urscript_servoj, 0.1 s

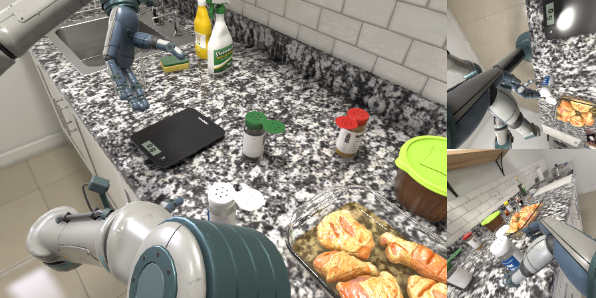R joints 136 -4 67 118 27 143 -15, 443 15 102, 93 2 -38, 2 -100 -1, 93, tips 15 -9 122, 21 104 119, 4 105 123, -13 105 119, -28 102 98. L joints 130 39 70 54 86 160 -98, 524 178 285, 7 -92 -39, 63 -26 73, 93, tips 15 10 122, 21 -104 119, 4 -105 123, -13 -106 119, -28 -102 98. Torso joints 715. Camera 206 -231 579, 57 47 -67, 64 -77 0
servoj([2.3782, -0.0706, 1.1717, 2.0637, 0.4788, 2.4996, -0.2588]) # right
rq_move(0) # right
set_thumb([0.015, -0.009, 0.122]) # right
set_index([0.021, 0.104, 0.119]) # right
set_middle([0.004, 0.105, 0.123]) # right
set_ring([-0.013, 0.105, 0.119]) # right
set_little([-0.028, 0.102, 0.098]) # right
servoj([2.2631, 0.6781, 1.2279, 0.9410, 1.4943, 2.8012, -1.7112]) # left
rq_move(0) # left
set_thumb([0.015, 0.010, 0.122]) # left
set_index([0.021, -0.104, 0.119]) # left
set_middle([0.004, -0.105, 0.123]) # left
set_ring([-0.013, -0.106, 0.119]) # left
set_little([-0.028, -0.102, 0.098]) # left
set_torso([0.715])

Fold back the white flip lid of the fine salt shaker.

servoj([2.4846, 0.0109, 1.2284, 2.0881, 0.5271, 2.4832, -0.3566]) # right
set_thumb([0.015, -0.010, 0.122]) # right
set_middle([0.004, 0.106, 0.123]) # right
set_little([-0.028, 0.101, 0.098]) # right
servoj([2.2776, 0.6733, 1.1954, 0.9291, 1.4754, 2.8347, -1.7601]) # left
set_ring([-0.013, -0.105, 0.119]) # left
set_little([-0.028, -0.102, 0.099]) # left
